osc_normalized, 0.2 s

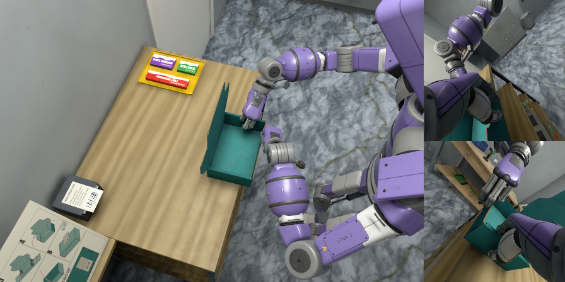R 461 -112 898, 25 9 -96, 1 100 9, 10, tips 15 34 124, 22 58 124, 6 61 125, -10 44 55. L 371 -25 920, 25 -6 -97, -9 99 -8, 17, tips 15 -31 124, 24 -62 125, 6 -63 125, -10 -40 66. Base. Camera 379 555 1994, 15 -45 -88, -96 -29 -2

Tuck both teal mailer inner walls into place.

[0.000, 0.000, 0.000, 0.000, 0.000, 0.000, 0.82, 0.000, 0.000, 0.000, 0.000, 0.000, 0.000, 0.000, 0.000, 0.000, 0.000, 0.000, 0.000, 0.036, 0.001, -0.007, 0.000, 0.000, 0.000, 0.65, 0.000, 0.000, 0.000, 0.000, 0.000, 0.000, 0.000, 0.000, 0.000, 0.000, 0.000, 0.000, 0.000, 0.000, 0.000]
